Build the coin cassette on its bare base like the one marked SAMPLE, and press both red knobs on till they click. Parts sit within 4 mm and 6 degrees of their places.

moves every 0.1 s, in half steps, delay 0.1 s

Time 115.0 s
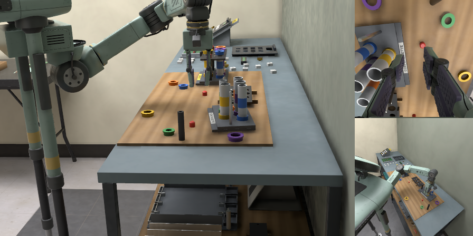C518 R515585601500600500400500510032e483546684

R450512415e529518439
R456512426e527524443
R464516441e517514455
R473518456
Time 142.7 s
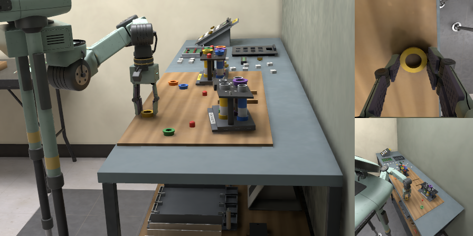C518 R473616639500600500404500527042e457563727

R500500500500500500490
R500500500500500500490
R500500500500500500490
hold
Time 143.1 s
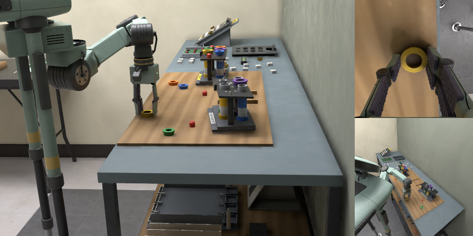C518 R473616639500600500404500527042e457563727

hold
R504480497
R513460494
R538450484502500500500
R563448474504500499500
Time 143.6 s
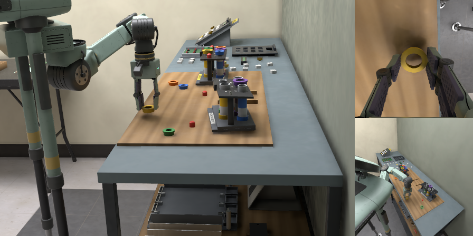C518 R475611638500600500404500527042e457561726

R577446465506500497500
R583444460508500497500
R587442460508500497500
R589442459508500497500
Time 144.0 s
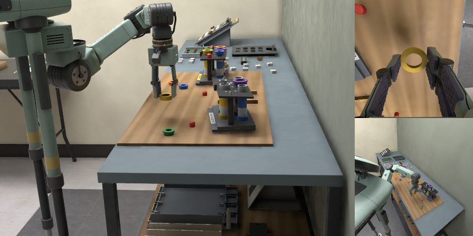C518 R492599630500600505404499527042e466553715

R589442461505500495500
R589442459505500495500
R591444459507500495500
R589450459508500497500
